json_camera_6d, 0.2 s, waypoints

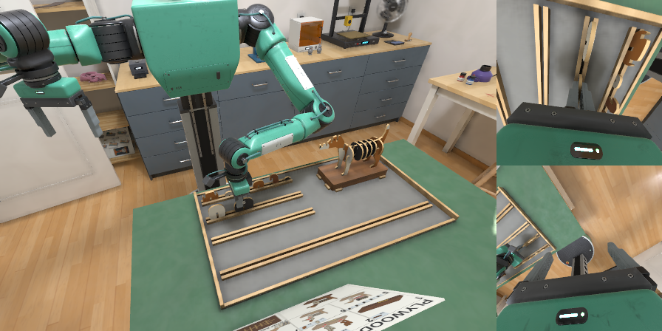R -417 -82 586, 3 77 64, -100 -2 8, 110. L -31 125 827, 4 77 64, -33 -59 73, 5. Base. Camera 687, -3 -77 -64
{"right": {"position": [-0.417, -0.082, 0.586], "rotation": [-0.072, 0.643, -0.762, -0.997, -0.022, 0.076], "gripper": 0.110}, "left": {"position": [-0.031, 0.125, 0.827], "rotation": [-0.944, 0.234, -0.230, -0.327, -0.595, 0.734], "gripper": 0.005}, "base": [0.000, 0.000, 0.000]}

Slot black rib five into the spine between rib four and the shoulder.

{"right": {"position": [-0.417, -0.082, 0.586], "rotation": [-0.072, 0.643, -0.762, -0.997, -0.022, 0.076], "gripper": 0.110}, "left": {"position": [-0.031, 0.112, 0.817], "rotation": [-0.944, 0.234, -0.231, -0.327, -0.594, 0.735], "gripper": 0.000}, "base": [0.000, 0.000, 0.000]}
